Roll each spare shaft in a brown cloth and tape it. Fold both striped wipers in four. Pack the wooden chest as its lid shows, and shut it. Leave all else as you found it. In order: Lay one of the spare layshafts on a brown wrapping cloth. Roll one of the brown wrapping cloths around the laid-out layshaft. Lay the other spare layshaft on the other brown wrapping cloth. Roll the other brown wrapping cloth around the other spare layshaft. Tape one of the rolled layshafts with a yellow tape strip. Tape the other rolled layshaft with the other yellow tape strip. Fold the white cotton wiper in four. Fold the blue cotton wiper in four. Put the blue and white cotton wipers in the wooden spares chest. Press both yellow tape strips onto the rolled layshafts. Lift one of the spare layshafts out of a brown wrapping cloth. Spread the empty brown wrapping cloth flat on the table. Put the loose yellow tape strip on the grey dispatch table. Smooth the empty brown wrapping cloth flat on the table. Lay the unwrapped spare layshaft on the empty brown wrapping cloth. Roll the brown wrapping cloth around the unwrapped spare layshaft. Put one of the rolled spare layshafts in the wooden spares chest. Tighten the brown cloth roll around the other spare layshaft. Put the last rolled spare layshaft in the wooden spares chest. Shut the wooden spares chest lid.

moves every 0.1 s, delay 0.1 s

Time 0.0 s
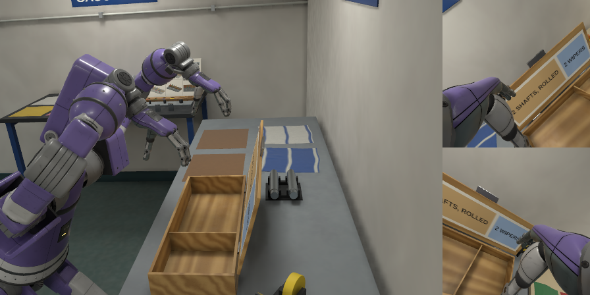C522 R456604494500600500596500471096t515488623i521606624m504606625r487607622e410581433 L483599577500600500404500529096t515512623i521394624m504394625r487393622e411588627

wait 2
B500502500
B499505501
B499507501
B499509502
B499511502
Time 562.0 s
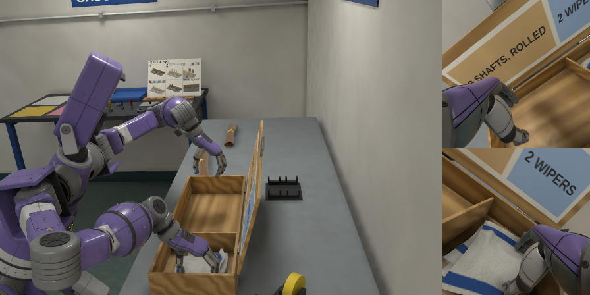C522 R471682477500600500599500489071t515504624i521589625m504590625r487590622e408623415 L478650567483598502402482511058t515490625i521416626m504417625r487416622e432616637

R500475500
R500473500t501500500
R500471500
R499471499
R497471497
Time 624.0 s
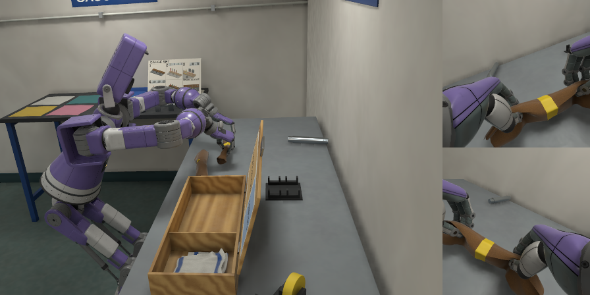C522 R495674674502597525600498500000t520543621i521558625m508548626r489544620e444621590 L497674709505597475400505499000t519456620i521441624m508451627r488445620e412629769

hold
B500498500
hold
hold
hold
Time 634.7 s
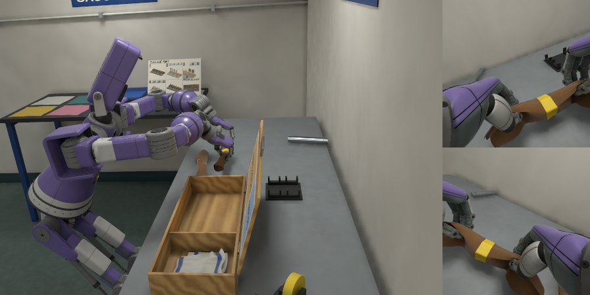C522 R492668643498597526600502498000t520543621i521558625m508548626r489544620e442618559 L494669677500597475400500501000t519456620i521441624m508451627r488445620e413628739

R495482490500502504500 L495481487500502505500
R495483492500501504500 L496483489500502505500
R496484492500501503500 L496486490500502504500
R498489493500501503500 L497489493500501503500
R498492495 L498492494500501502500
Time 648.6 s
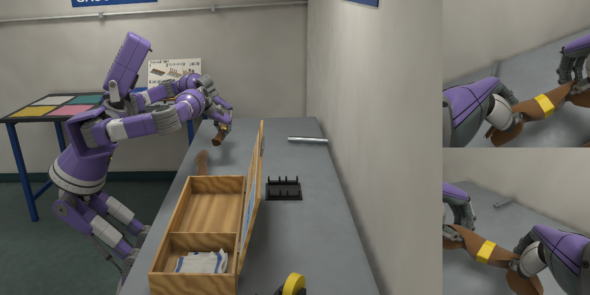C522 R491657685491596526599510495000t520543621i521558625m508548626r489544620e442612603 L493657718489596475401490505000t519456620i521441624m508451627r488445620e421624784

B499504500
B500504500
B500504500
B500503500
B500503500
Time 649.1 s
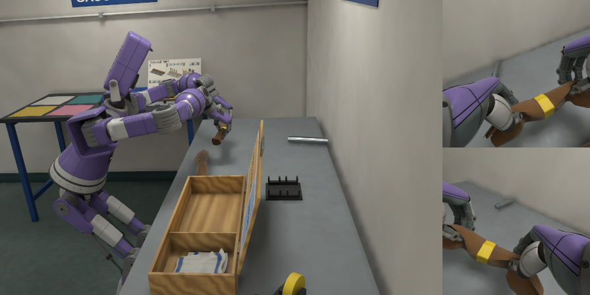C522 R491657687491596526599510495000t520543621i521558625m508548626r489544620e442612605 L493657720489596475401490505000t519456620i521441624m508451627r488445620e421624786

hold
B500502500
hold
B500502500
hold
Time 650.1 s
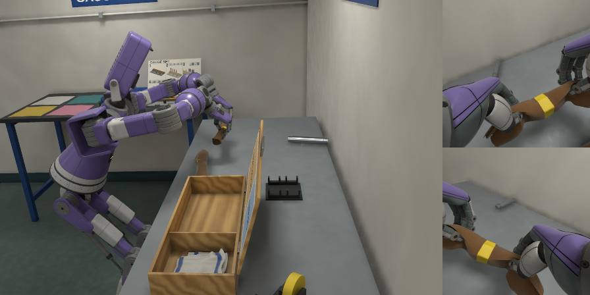C522 R491657689491596526599510495000t520543621i521558625m508548626r489544620e442612607 L493657722489596475401490505000t519456620i521441624m508451627r488445620e421624788

hold
B501501500
hold
B500502500
hold
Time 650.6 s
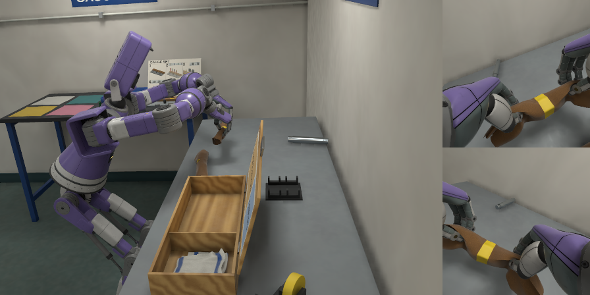C522 R491657689491596526599510495000t520543621i521558625m508548626r489544620e442612607 L493657722489596475401490505000t519456620i521441624m508451627r488445620e422624788

B499502500
B500503500
B500504500
B500504500
B500503500
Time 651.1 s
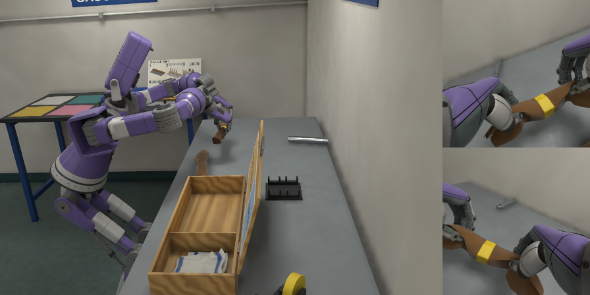C522 R491657691491596526599510495000t520543621i521558625m508548626r489544620e442612608 L493657724489596475401490505000t519456620i521441624m508451627r488445620e422624789

B500504500
B499504500
B499505500
B500505500
B500505500
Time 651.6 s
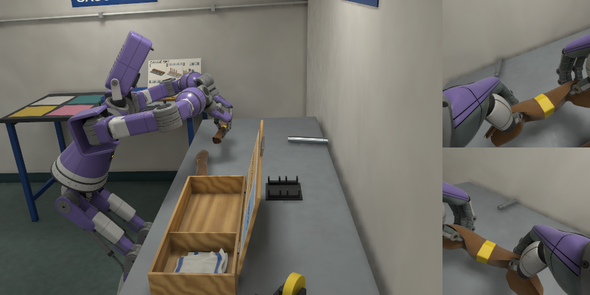C522 R491657693491596526599510495000t520543621i521558625m508548626r489544620e442612610 L493657726489596475401490505000t519456620i521441624m508451627r488445620e421624791

B500505499
B499505499
B499505500
B500505501
B500506500
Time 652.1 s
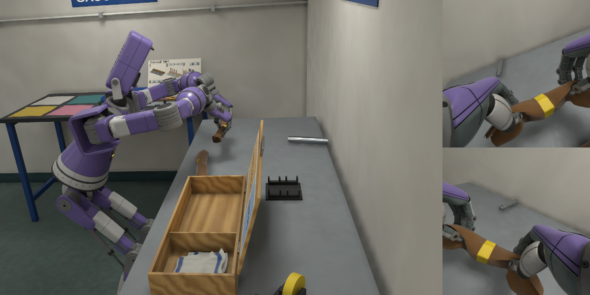C522 R491657695491596526599510495000t520543621i521558625m508548626r489544620e442612613 L493657728489596475401490505000t519456620i521441624m508451627r488445620e422624794

B500506500
B499506500
B499506500
B499506500
B500506500
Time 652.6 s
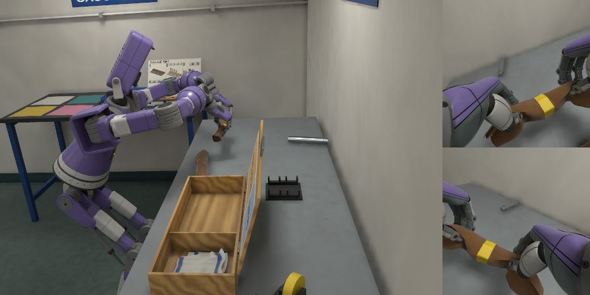C522 R491657698491596526599510495000t520543621i521558625m508548626r489544620e442612616 L493657731489596475401490505000t519456620i521441624m508451627r488445620e422624797

B500505500
B500505500
B500505500
B500506500
B499505500
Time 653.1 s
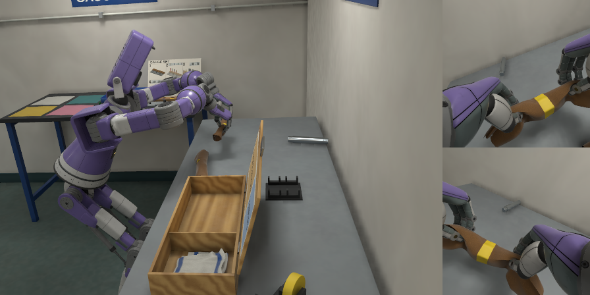C522 R492657701491596526599510495000t520543621i521558625m508548626r489544620e442612619 L493657734489596475401490505000t519456620i521441624m508451627r488445620e422624800

B499505500
B500505500
B500505500
B500504500
B500504500
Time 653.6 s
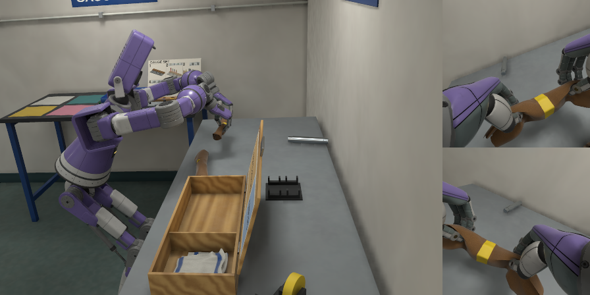C522 R492657704491596526599510495000t520543621i521558625m508548626r489544620e442612622 L494657737489596475401490505000t519456620i521441624m508451627r488445620e422624802

B500503500
B499503500
B499503500
hold
B500502500
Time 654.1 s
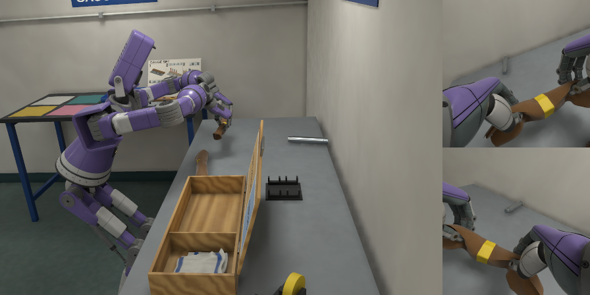C522 R492657705491596526599510495000t520543621i521558625m508548626r489544620e442612623 L493657738489596475401490505000t519456620i521441624m508451627r488445620e422624804

B500502500
hold
B500501500
hold
hold
B500501500
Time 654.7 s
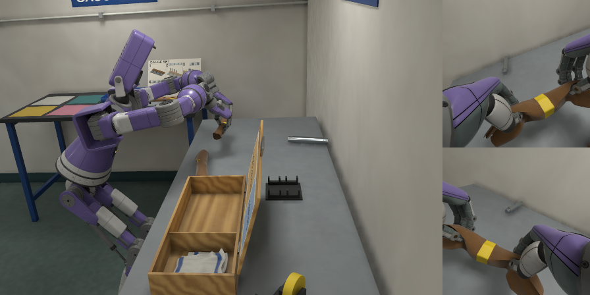C522 R492657706491596526599510495000t520543621i521558625m508548626r489544620e442612624 L493657739489596475401490505000t519456620i521441624m508451627r488445620e422624805

hold
hold
B500501500
hold
hold
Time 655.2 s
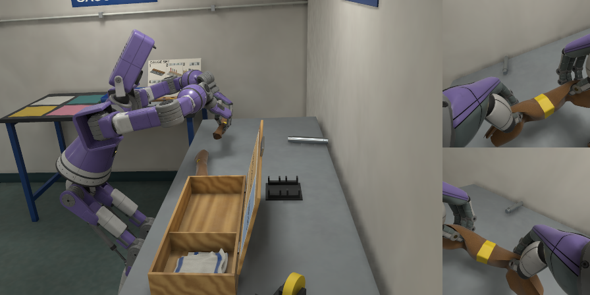C522 R492657706491596526599510495000t520543621i521558625m508548626r489544620e442612625 L493657739489596475401490505000t519456620i521441624m508451627r488445620e422624805

B500501500
B500502500
B500503500
B500503500
B500503500
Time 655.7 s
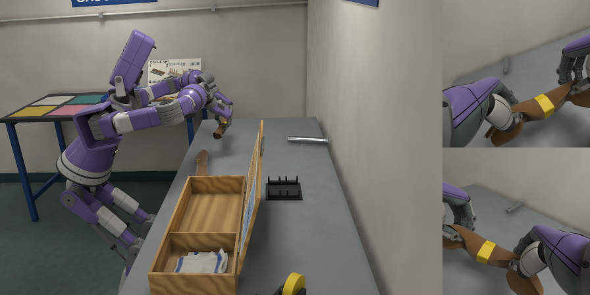C522 R492657708491596526599510495000t520543621i521558625m508548626r489544620e442612626 L494657741489596475401490505000t519456620i521441624m508451627r488445620e422624807

B500503500
B499504500
B499504500
B500504500
B500504500
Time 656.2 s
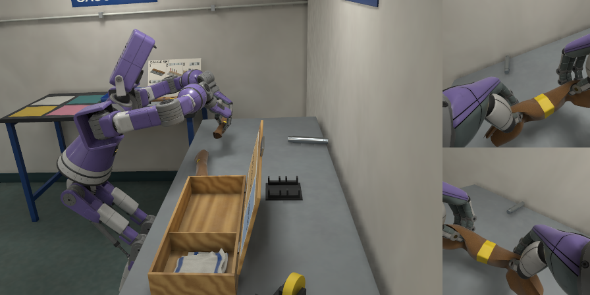C522 R492657709491596526599510495000t520543621i521558625m508548626r489544620e442612628 L493657742489596475401490505000t519456620i521441624m508451627r488445620e422624808

B500505499
B499505499
B500505500
B500505501
B500505500
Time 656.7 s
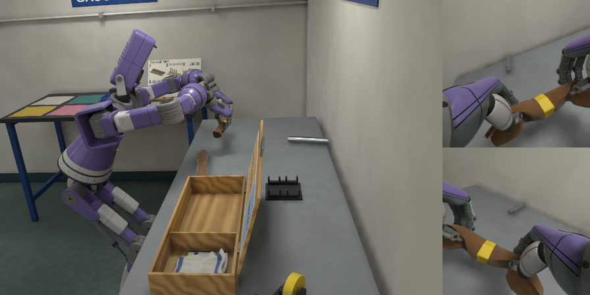C522 R492657712491596526599510495000t520543621i521558625m508548626r489544620e442612629 L494657745489596475401490505000t519456620i521441624m508451627r488445620e422624810

B499506500
B499506500
B499506500
B500505500
B500505500
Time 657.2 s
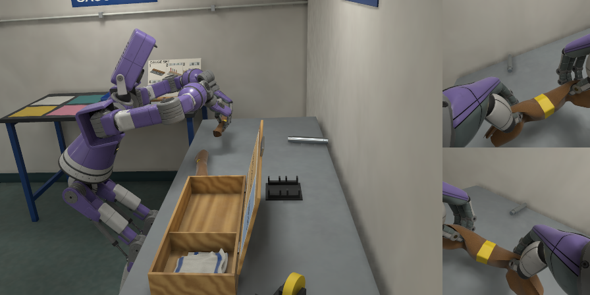C522 R492657715491596526599510495000t520543621i521558625m508548626r489544620e442612633 L494657748489596475401490505000t519456620i521441624m508451627r488445620e422624814

B500506500
B500506500
B499506500
B499506500
B499505500
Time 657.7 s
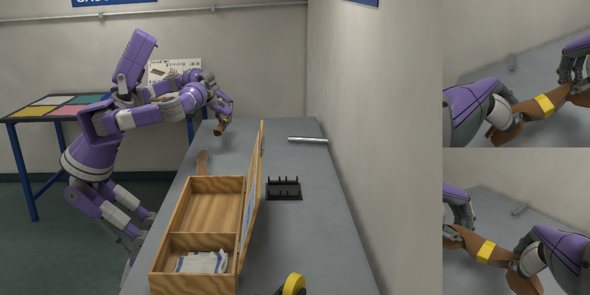C522 R492657717491596526599510495000t520543621i521558625m508548626r489544620e443612635 L494657750489596475401490505000t519456620i521441624m508451627r488445620e423624816

B500505500
B500505500
B500505500
B500505500
B500505500
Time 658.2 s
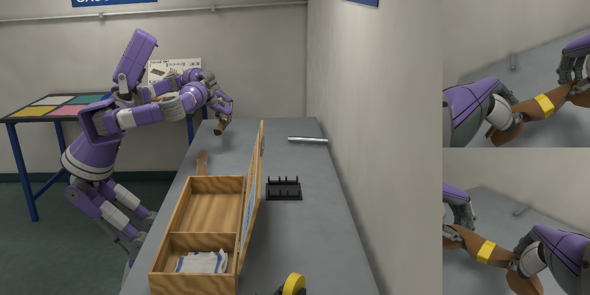C522 R492657720491596526599510495000t520543621i521558625m508548626r489544620e443612638 L494657753489596475401490505000t519456620i521441624m508451627r488445620e423624819

B500504500
B499504500
B499504500
B500503500
B500503500
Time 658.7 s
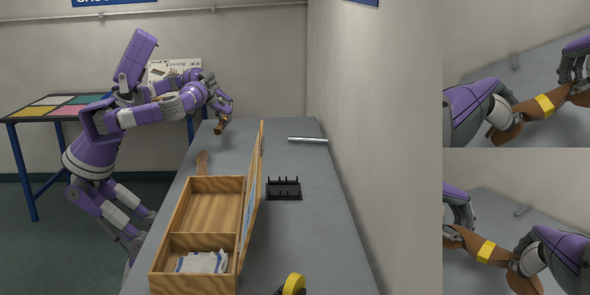C522 R492657722491596526599510495000t520543621i521558625m508548626r489544620e443612640 L494657755489596475401490505000t519456620i521441624m508451627r488445620e423624821

hold
B500502500
B500502500
hold
B500502500
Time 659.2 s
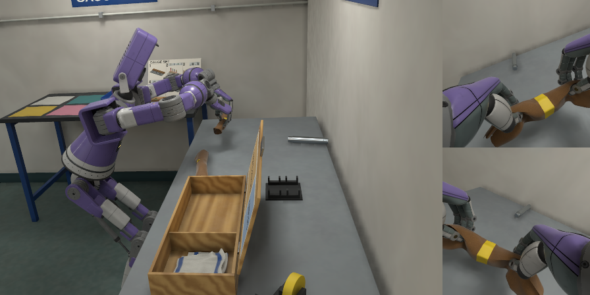C522 R492657723491596526599510495000t520543621i521558625m508548626r489544620e443612642 L494657756489596475401490505000t519456620i521441624m508451627r488445620e423624823

hold
hold
hold
B500501500
hold
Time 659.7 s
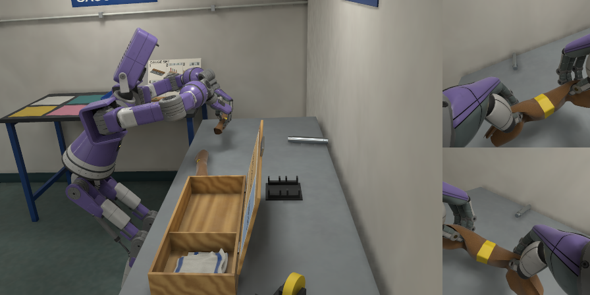C522 R492657724491596526599510495000t520543621i521558625m508548626r489544620e443612642 L494657757489596475401490505000t519456620i521441624m508451627r488445620e423624823

hold
hold
B500501500
hold
B499502500
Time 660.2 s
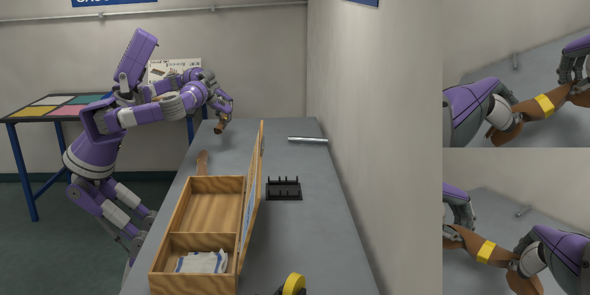C522 R493657724491596526599510495000t520543621i521558625m508548626r489544620e443612642 L494657757489596475401490505000t519456620i521441624m508451627r488445620e423624823

B499502500
B500503499
B500503500
B500503500
B500503500
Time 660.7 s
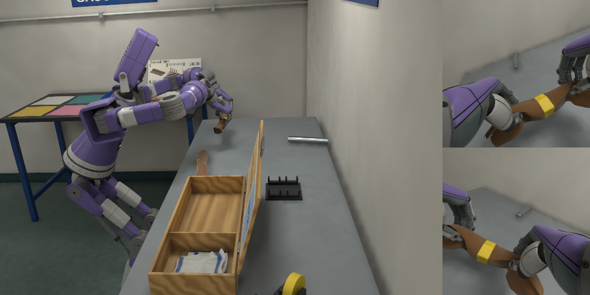C522 R493657725491596526599510495000t520543621i521558625m508548626r489544620e443612643 L494657758489596475401490505000t519456620i521441624m508451627r488445620e423624824

B500504500
B500504500
B499505500
B499505500
B500505500
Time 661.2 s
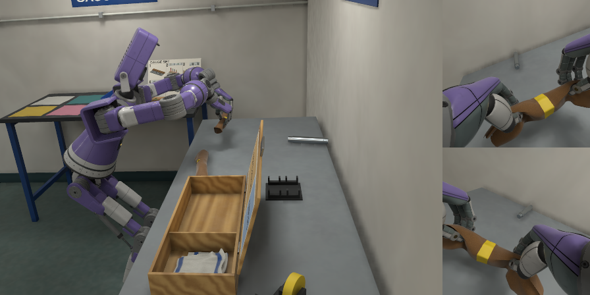C522 R493657727491596526599510495000t520543621i521558625m508548626r489544620e443612645 L494657760489596475401490505000t519456620i521441624m508451627r488445620e423624826

B500505500
B500505500
B499505500
B499505500
B500506500
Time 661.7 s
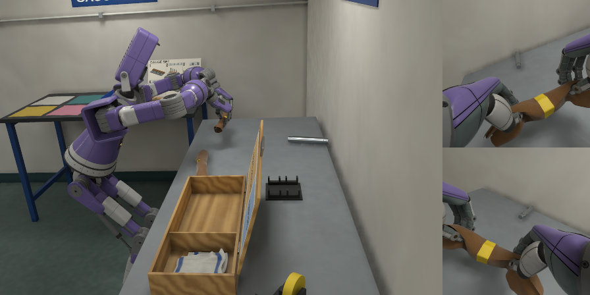C522 R493657730491596526599510495000t520543621i521558625m508548626r489544620e443612648 L494657763489596475401490505000t519456620i521441624m508451627r488445620e423624829

B500506500
B500506500
B499506500
B499506500
B500505500
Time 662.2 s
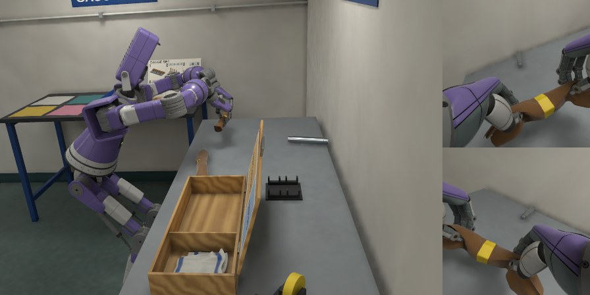C522 R493657733491596526599510495000t520543621i521558625m508548626r489544620e443612651 L494657766489596475401490505000t519456620i521441624m508451627r488445620e423624832

B500505500
B500505500
B499506500
B499506500
B500505500
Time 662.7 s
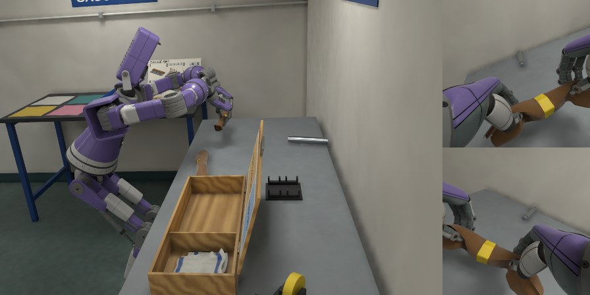C522 R493657736491596526599510495000t520543621i521558625m508548626r489544620e443612654 L495657769489596475401490505000t519456620i521441624m508451627r488445620e423624835

B500505500
B500505500
B500505500
B500504500
B499504500
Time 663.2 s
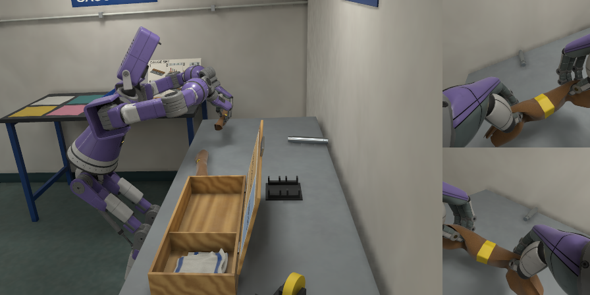C522 R493657739491596526599510495000t520543621i521558625m508548626r489544620e443612657 L495657772489596475401490505000t519456620i521441624m508451627r488445620e423624838

B499503499
B500503500
B500503500
B500503500
B500503500
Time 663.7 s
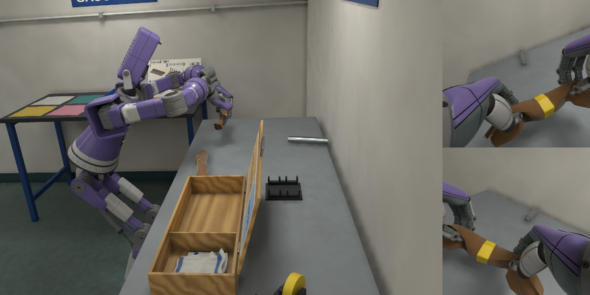C522 R493657740491596526599510495000t520543621i521558625m508548626r489544620e443612659 L495657773489596475401490506000t519456620i521441624m508451627r488445620e424624840

hold
B500502500
hold
hold
hold
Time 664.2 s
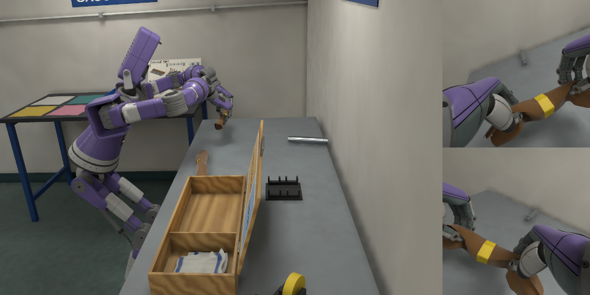C522 R493657741491596526599510495000t520543621i521558625m508548626r489544620e443612659 L495657774489596475401490506000t519456620i521441624m508451627r488445620e424624840

B500501500
hold
hold
hold
B500501500
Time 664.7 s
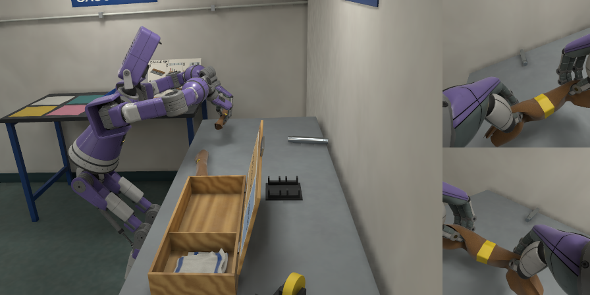C522 R493657741491596526599510495000t520543621i521558625m508548626r489544620e443612660 L495657774489596475401490506000t519456620i521441624m508451627r488445620e424624841

hold
B499501500
B499502500
hold
B500503500
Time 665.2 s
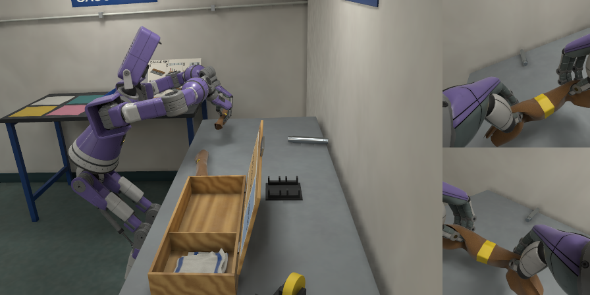C522 R493657742491596526599510495000t520543621i521558625m508548626r489544620e443612660 L495657775489596475401490506000t519456620i521441624m508451627r488445620e423624841

hold
B500503500
B500503500
B500504500
B500504500
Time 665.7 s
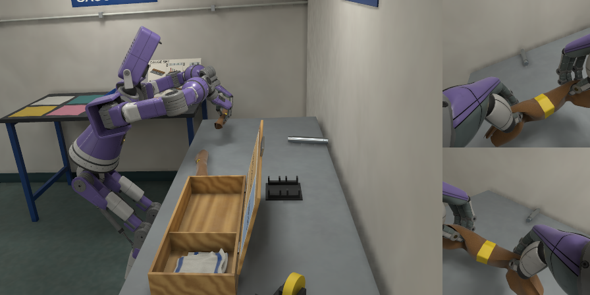C522 R493657743491596526599510495000t520543621i521558625m508548626r489544620e443612662 L495657776489596475401490506000t519456620i521441624m508451627r488445620e424624843

B500505500
B500505500
B499505500
B499505500
B499505500
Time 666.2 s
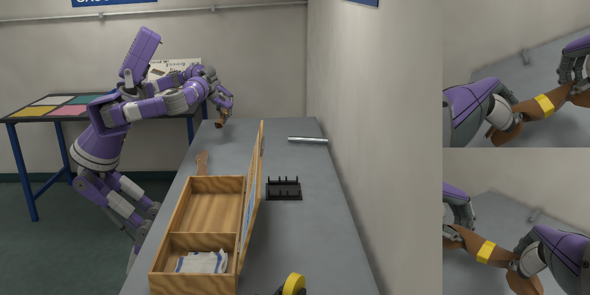C522 R493657746491596526599510495000t520543621i521558625m508548626r489544620e443612665 L495657779489596475401490506000t519456620i521441624m508451627r488445620e424624846

B500505500
B500505500
B500506500
B500506500
B500506500
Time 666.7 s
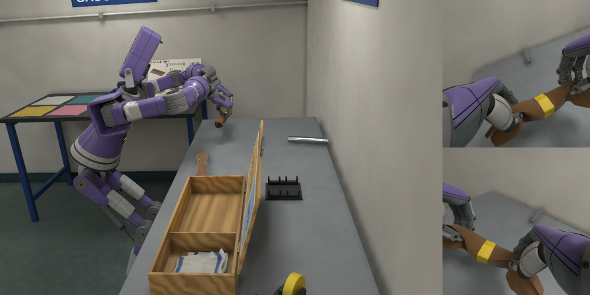C522 R493657749491596526599510495000t520543621i521558625m508548626r489544620e444612667 L495657782489596475401490506000t519456620i521441624m508451627r488445620e424624848

B499506500
B499506500
B499506500
B500505500
B500505500
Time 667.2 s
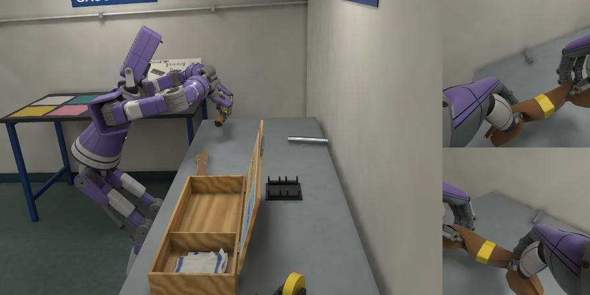C522 R493657752491596526599510495000t520543621i521558625m508548626r489544620e444612670 L495657785489596475401490506000t519456620i521441624m508451627r488445620e424624851

B500505500
B500506500
B499506500
B499505500
B500504500
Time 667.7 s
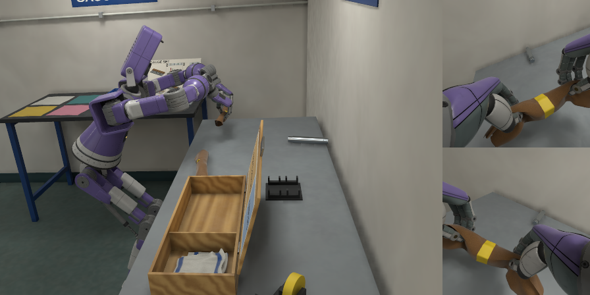C522 R494657755491596526599510495000t520543621i521558625m508548626r489544620e444612673 L495657788489596475401490506000t519456620i521441624m508451627r488445620e424624854

B500504500
B500505500
B500505500
B500504500
B499503500
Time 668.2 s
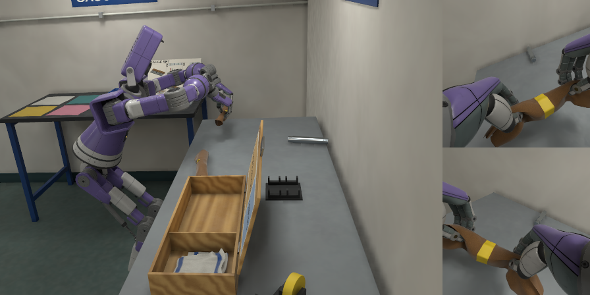C522 R494657757491596526599510495000t520543621i521558625m508548626r489544620e444612675 L495657790489596475401490506000t519456620i521441624m508451627r488445620e424624856

B499503499
B500503499
hold
B500502501
hold
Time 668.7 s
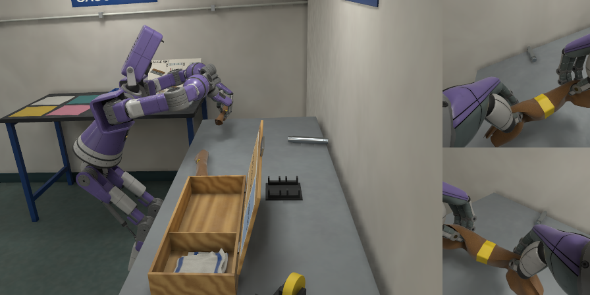C522 R494657758491596526599510495000t520543621i521558625m508548626r489544620e444612677 L496657791489596475401490506000t519456620i521441624m508451627r488445620e424624858

B500502500
hold
hold
hold
hold
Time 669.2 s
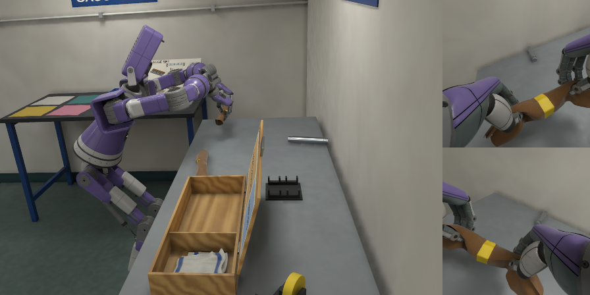C522 R494657759491596526599510495000t520543621i521558625m508548626r489544620e444612677 L496657792489596475401490506000t519456620i521441624m508451627r488445620e424624858

hold
hold
B500501500
hold
B499502500
hold
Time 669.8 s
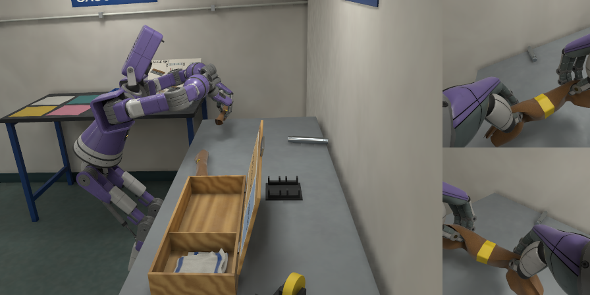C522 R494657759491596526599510495000t520543621i521558625m508548626r489544620e444612677 L496657792489596475401490506000t519456620i521441624m508451627r488445620e424624858

B500502500
B500503500
hold
B500503500
B500503500
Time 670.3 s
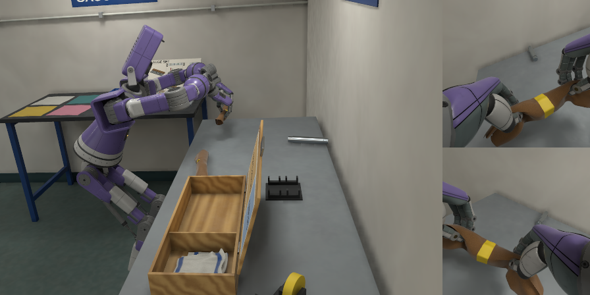C522 R494657760491596526599510495000t520543621i521558625m508548626r489544620e444612678 L496657793489596475401490506000t519456620i521441624m508451627r488445620e424624859

B500504500
B500504500
B500505500
B499505500
B499505500
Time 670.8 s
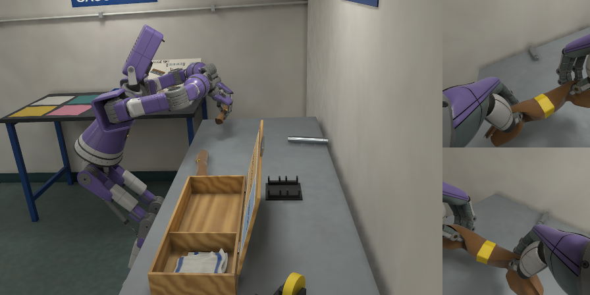C522 R494657763491596526599510495000t520543621i521558625m508548626r489544620e444612681 L496657796489596475401490506000t519456620i521441624m508451627r488445620e425624862

B499505500
B500505500
B500505500
B500505500
B500506500
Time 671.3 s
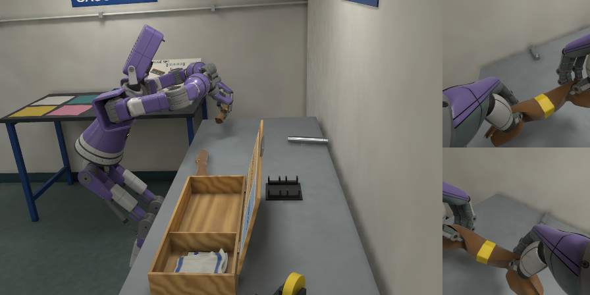C522 R494657765491596526599510495000t520543621i521558625m508548626r489544620e444612683 L496657798489596475401490506000t519456620i521441624m508451627r488445620e425624864

B500506500
B499506500
B499506500
B499506500
B500505500
